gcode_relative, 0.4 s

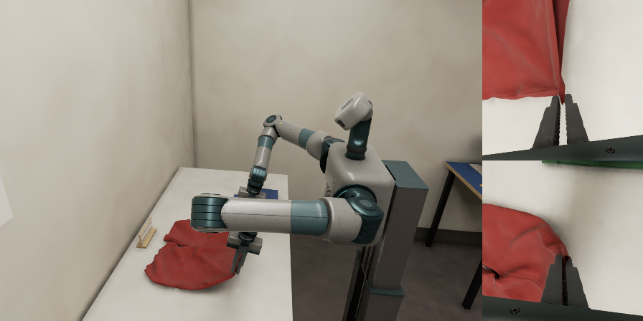R 448 -287 921, 22 0 -97, -97 0 -22, 3. L 448 57 922, 22 0 -98, -98 0 -22, 10. Base. Camera 347 1053 1869, 8 -90 -42, -99 -10 3

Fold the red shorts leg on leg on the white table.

T1 G91 G1 X-44.2 Y3.5 Z-34.4 A0.0 B2.2 C0.0 S1.2
T2 G91 G1 X-44.6 Y2.9 Z-34.4 A0.0 B1.9 C0.1 S5.8
